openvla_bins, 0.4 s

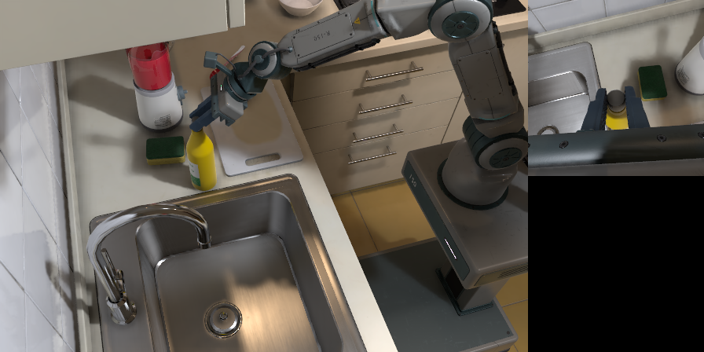R -146 -119 1175, -71 47 52, -9 -80 59, 21. Camera 1993, 1 -60 -80

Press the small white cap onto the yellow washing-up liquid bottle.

128 128 128 128 128 128 0
